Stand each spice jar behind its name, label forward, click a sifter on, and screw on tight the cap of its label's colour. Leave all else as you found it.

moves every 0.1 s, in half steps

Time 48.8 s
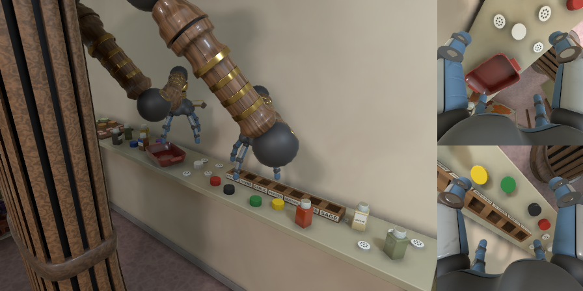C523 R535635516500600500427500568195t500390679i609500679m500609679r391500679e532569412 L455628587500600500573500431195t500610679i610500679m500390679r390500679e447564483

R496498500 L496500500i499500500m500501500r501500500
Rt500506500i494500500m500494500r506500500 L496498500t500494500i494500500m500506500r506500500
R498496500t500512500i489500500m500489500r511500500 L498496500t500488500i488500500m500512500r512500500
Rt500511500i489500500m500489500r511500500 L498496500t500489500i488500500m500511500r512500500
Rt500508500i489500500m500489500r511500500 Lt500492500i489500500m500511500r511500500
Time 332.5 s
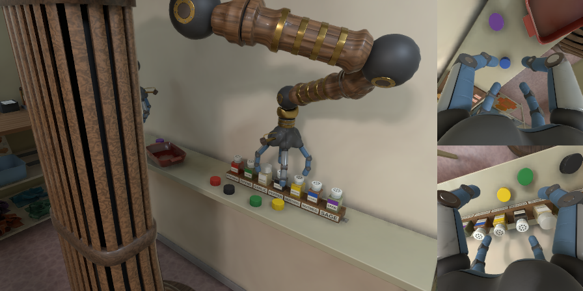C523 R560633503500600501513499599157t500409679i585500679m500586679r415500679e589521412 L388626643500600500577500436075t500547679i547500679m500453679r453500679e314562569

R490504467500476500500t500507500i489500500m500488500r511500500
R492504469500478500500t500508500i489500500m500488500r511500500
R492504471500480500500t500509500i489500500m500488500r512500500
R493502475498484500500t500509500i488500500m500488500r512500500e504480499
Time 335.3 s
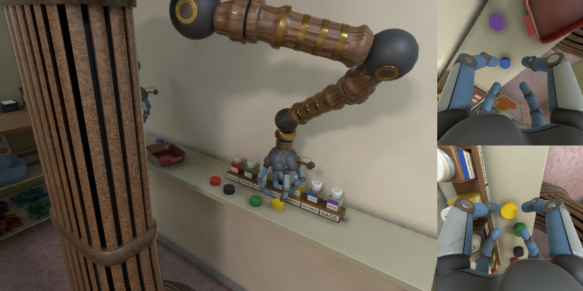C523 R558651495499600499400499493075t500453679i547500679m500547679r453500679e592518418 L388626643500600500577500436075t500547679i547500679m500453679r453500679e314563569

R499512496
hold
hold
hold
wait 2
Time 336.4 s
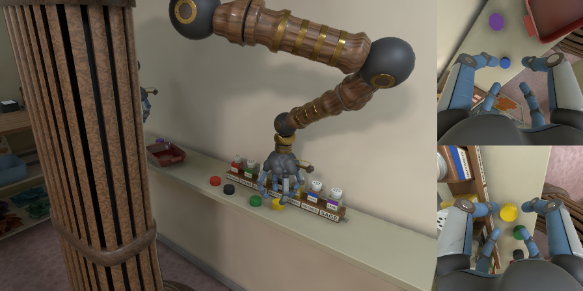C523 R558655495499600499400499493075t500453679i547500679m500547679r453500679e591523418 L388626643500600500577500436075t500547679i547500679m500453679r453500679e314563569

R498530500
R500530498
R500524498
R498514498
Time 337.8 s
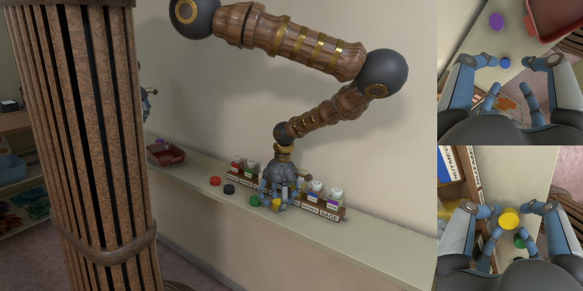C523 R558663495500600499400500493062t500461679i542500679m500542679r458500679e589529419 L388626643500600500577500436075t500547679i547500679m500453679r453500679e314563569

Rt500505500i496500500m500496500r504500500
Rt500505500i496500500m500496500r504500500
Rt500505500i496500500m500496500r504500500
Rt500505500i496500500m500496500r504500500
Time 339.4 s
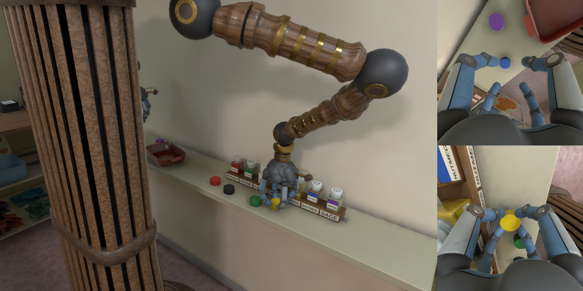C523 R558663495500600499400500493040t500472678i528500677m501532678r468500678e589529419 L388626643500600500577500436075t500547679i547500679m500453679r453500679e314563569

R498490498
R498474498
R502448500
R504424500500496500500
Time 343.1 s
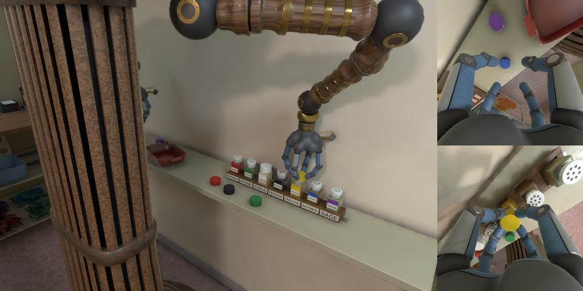C523 R580638507500600500440500420040t500472678i528500678m501532678r468500678e596502428 L388626643500600500577500436075t500547679i547500679m500453679r453500679e314562569

R498514498
R500508498500504500500
R500504496500524500500
R500504496500550500500
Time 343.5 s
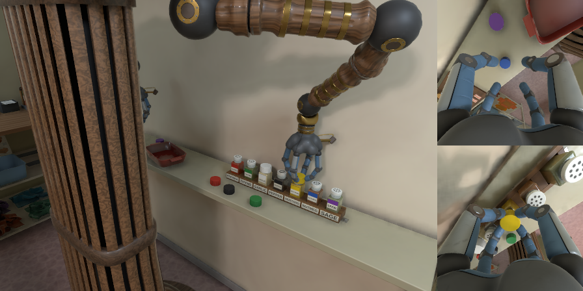C523 R580640507500600500434500425040t500473678i528500678m501532678r468500678e596505427 L388626643500600500577500436075t500547679i547500679m500453679r453500679e314562569

R501504494500576500500t501513493m499479490r519498491
R499504494500596500500t501513493i484501493
R499504494500602500500t501513494
R499504494500604500500t501513494e484550466
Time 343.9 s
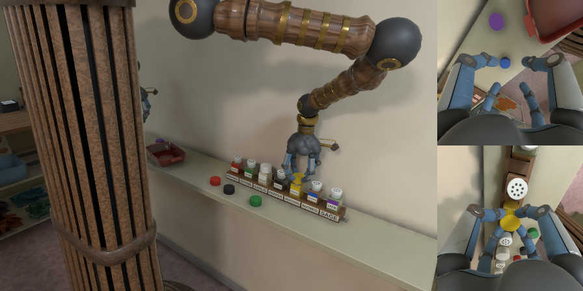C523 R580640506500600500402500483040t500473678i528500678m501532678r468500678e593514419 L388626643500600500577500436075t500547679i547500679m500453679r453500679e314562569

R497504496500604500500t501513494
R496504498500604500500t501513494
R496504498502604500500t501513494m500479490
R498504498502604500500t501513494
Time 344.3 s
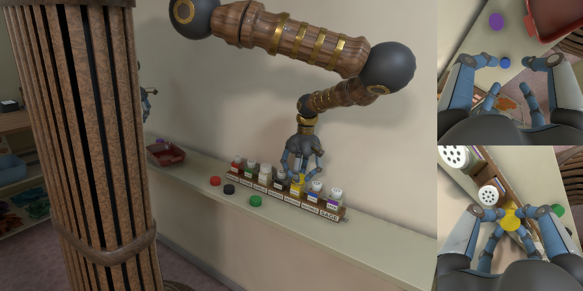C523 R579640506500600500419500558040t500473678i528500678m501532678r468500678e588526411 L388626643500600500577500436075t500547679i547500679m500453679r453500679e314563569

R498504498500604500500t501513494e471562476
R496504498500602500500t501514494
R496504500500602500500t501514494
R498504500500604500500t502513494
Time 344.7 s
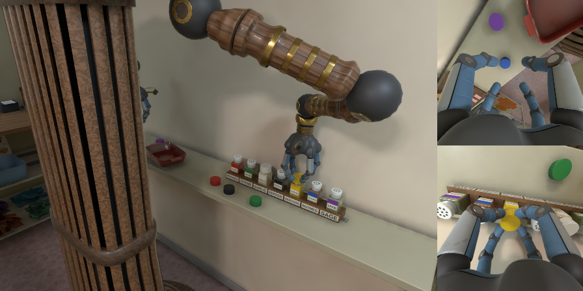C523 R578640506500600500484500599040t500473678i528500678m501532678r468500678e581540406 L388626643500600500577500436075t500547679i547500679m500453679r453500679e314562569

R498504500502606498500t502513493e459568487
R498504500500606498500t502514493i483500492
R500504500500608498500t502513493
R500504502500610498500t502513494r518499492
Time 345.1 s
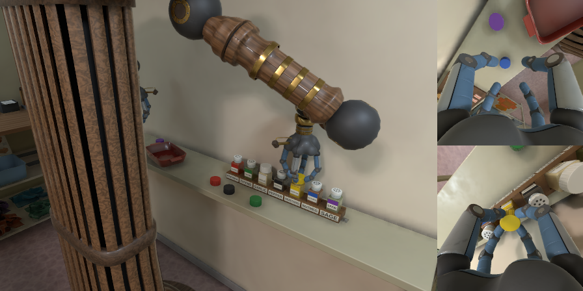C523 R578641507500600500561500579040t500473678i528500678m501532678r468500678e571556404 L388626643500600500577500436075t500547679i547500679m500453679r453500679e314562569

R500504502500608498500t502514494m499479490
R502504502500608498500t502514494e440574509
R502504500500610498500t502514494
R504504500500610498500t502514493e435572520
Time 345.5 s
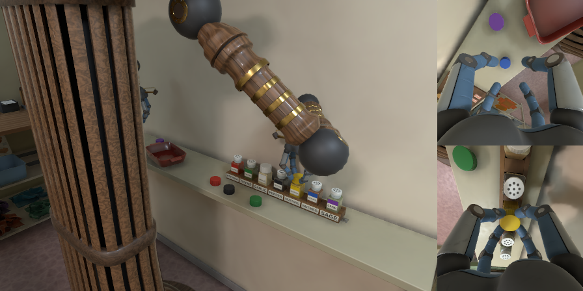C523 R578641508500600500600500508040t500473678i528500678m501532678r468500678e557573405 L388626643500600500577500436075t500547679i547500679m500453679r453500679e314562569

R504504500500600498500t502514493
R502504498500580498500t502514493e464536518
R502504498498552498500t502514493m499478489e499504506
R502504496498524498500t502514493
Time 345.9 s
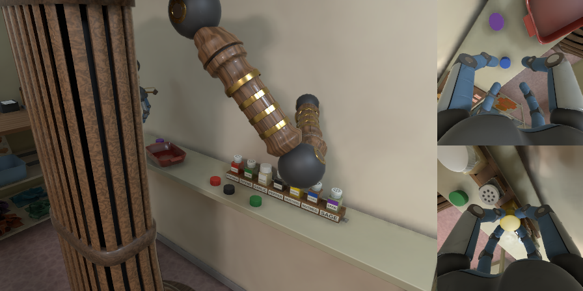C523 R578641508500600500587500450040t500473678i528500678m501532678r468500678e549581408 L388626643500600500577500436075t500547679i547500679m500453679r453500679e314562569

Rt502513493
Rt502513493
Rt502513493
Rt501508497i491500497m500488495r510500496
R500502498t500501500i499500500m500499500r501500500
R500498498500496500500t500499500i501500500m500501500r499500500
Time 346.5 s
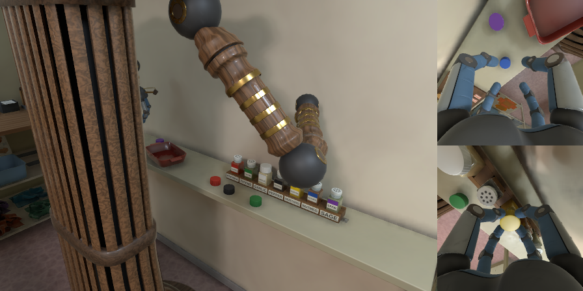C523 R578641508501600500585500448042t500472678i528500678m500533678r467500678e549581408 L388626643500600500577500436075t500547679i547500679m500453679r453500679e314563569

R500490498500484500500t500499500i501500500m500501500r499500500e521482497
R500486496500462500500t500498499i502500499m500501499r499500499
R500486496500432500500t500498499i502500499m500502499r498500499
R500490496500410500500t500493500i506500500m500504500r495500500
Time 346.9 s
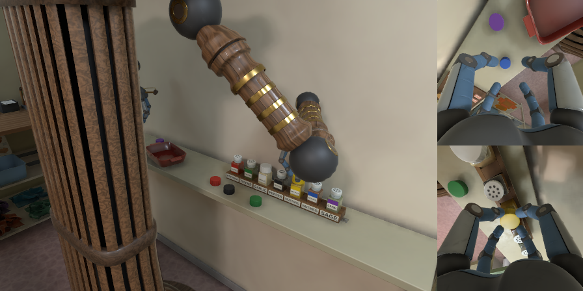C523 R579639508501600500597499476046t500469678i530500677m500535678r464500678e556574406 L388626643500600500577500436075t500547679i547500679m500453679r453500679e314563569

R502496496500400500500i506500501e564428488
R500498496500398500500i505500501m500501501r498500501
R500498496500398502500r501500501
R500498496500398502500m500499500r502500500e550430500
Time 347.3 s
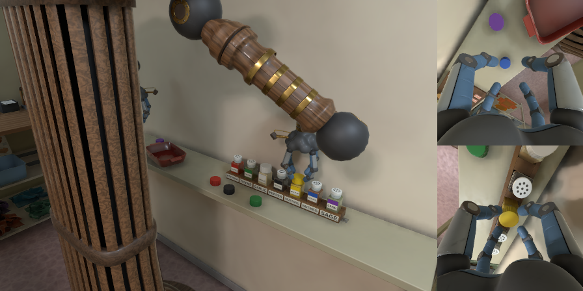C523 R579638507501600500585499552055t500463678i536500678m500538679r461500679e569559404 L388626643500600500577500436075t500547679i547500679m500453679r453500679e314563569

R500498496502398502500
R500498496502398502500
R500500496500398500500e543432513
R500498496500398500500
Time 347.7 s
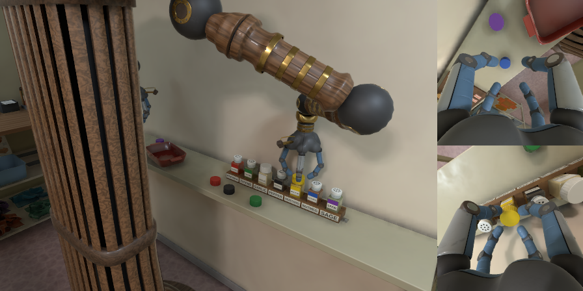C523 R579638507501600500522500597055t500463678i537500678m500538679r462500679e579543406 L388626643500600500577500436075t500547679i547500679m500453679r453500679e314562569

R500498496500398502500
R500498496500398502500
R500498496500398500500e531438524
R500498496502398500500
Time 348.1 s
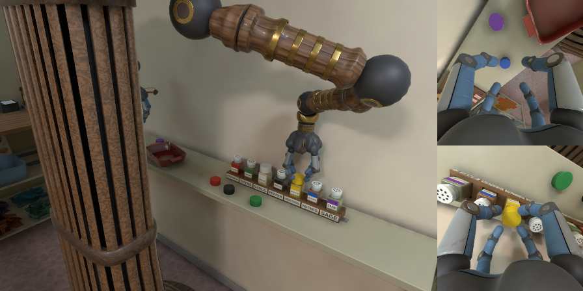C523 R579638507500600500446500584055t500463678i537500678m500538679r462500679e586529410 L388626643500600500577500436075t500547679i547500679m500453679r453500679e314562569

R500498496500398500500
R500498496500400500500
R500498498500402502500e522446535
R500500498500418500500
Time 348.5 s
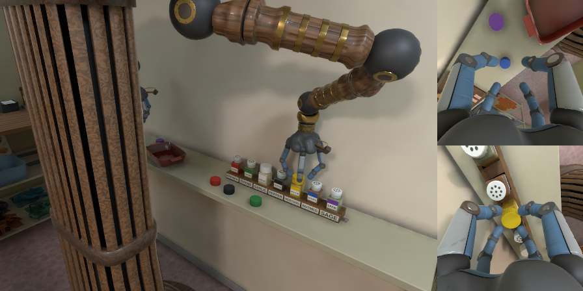C523 R580638506500600500402500521055t500463678i537500678m500538679r462500679e592517416 L388626643500600500577500436075t500547679i547500679m500453679r453500679e314563569

R500498498500446500500
R498498498500472500500
R499500496500490500500
R499500496502498500500
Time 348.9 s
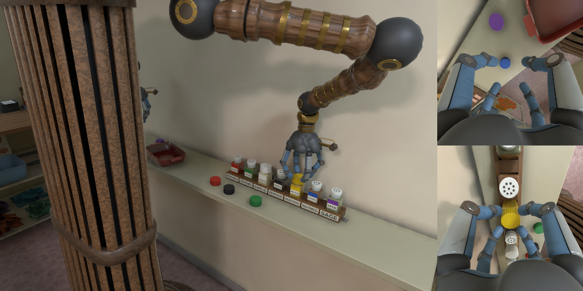C523 R580638506500600499400500494055t500463678i537500678m500538679r462500679e593513419 L388626643500600500577500436075t500547679i547500679m500453679r453500679e314563569

hold
hold
R500506500t500504500i496500500m500495500r505500500
R500514500
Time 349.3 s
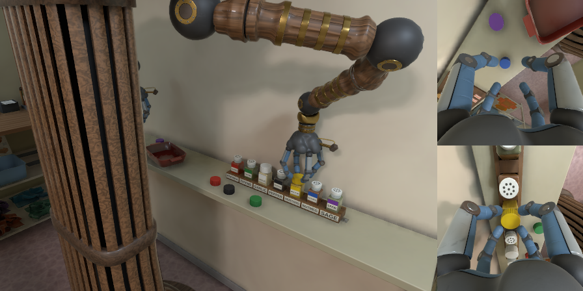C523 R580639506500600500400500494053t500464678i536500678m500537679r463500679e593513418 L388626643500600500577500436075t500547679i547500679m500453679r453500679e314563569

R498512498t500504500m500499500r505500500
R498506498t500504501i496500501m500502500r505500500
R500502498500500500500t500504501i496500501r502500500
Rt500505500i495500500r500500499
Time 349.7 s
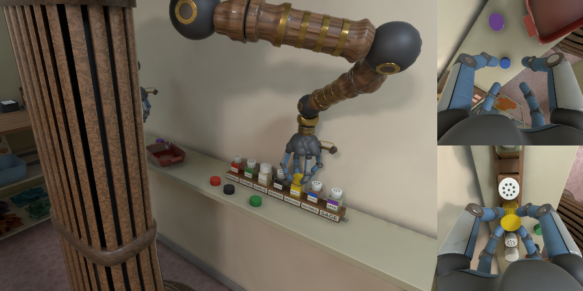C523 R580641506499600500400499494047t500470679i531500679m500536679r468500679e593515419 L388626643500600500577500436075t500547679i547500679m500453679r453500679e314563569

Rt500506500i499500500r499500500
R498500498500504500500t500506500
R498502498500526500500t500505497i490500495m500490496r512500495
R497502496500550500500t500510493i480500490m499479491r521500491
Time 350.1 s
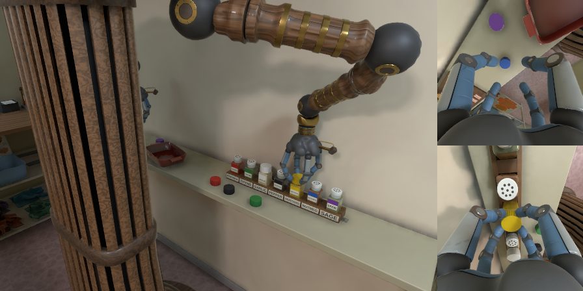C523 R580641506499600500400499503042t500475679i529500679m501537679r468500679e592516418 L388626643500600500577500436075t500547679i547500679m500453679r453500679e314563569

R497502496500574500500t500516490i473500486m499472486r527500486e486538480
R497500496500594500500m499474487r525501487
R496500498500600500500t500515492i476502487
R496500498500600500500m499475488
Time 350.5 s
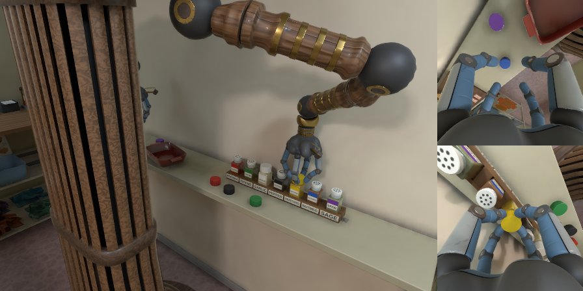C523 R579641506499600500423499564040t500475678i527499678m501535678r469499678e588527411 L388626643500600500577500436075t500547679i547500679m500453679r453500679e314562569

R496500498500600500500e473558476
R496500500500602500500
R496500501500602500500
R496500501498600500500
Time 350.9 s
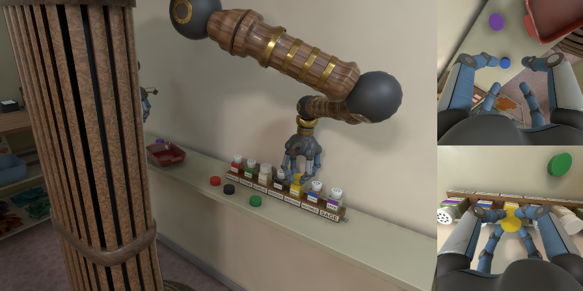C523 R579642506499600501491499600040t500475678i527499678m501535678r469499678e580541406 L388626643500600500577500436075t500547679i547500679m500453679r453500679e314562569

R496500501498602500500e465564492
R498500502500604498500
R498500502500606498500
R498500502500606500500
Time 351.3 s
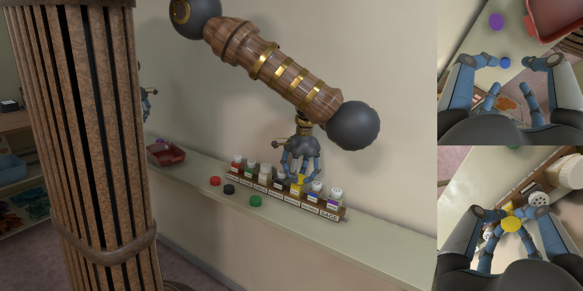C523 R578642507500600500566500575040t500475678i527499678m501535678r469499678e570556403 L388626643500600500577500436075t500547679i547500679m500453679r453500679e314563569

R500500502500606500500e449570506
R502500502500606498500i476503487
R502502502500606498500
R502502502500606498500e439568521
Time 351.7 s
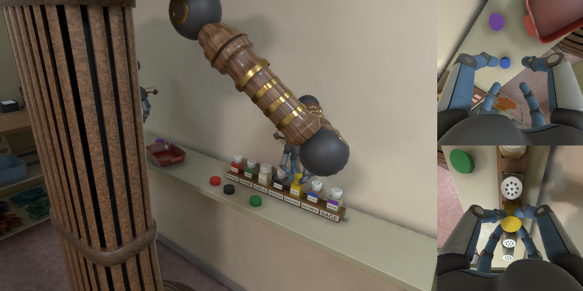C523 R578642507500600500600500502040t500475678i527499678m501535678r469500678e557573405 L388626643500600500577500436075t500547679i547500679m500453679r453500679e314563569

R502502500500592498500
R504502500500572498500i475505487m496474488
R504500500500546498500i475508486m492474487r523497488
R502500498498520498500i477513487m488475488r524492488
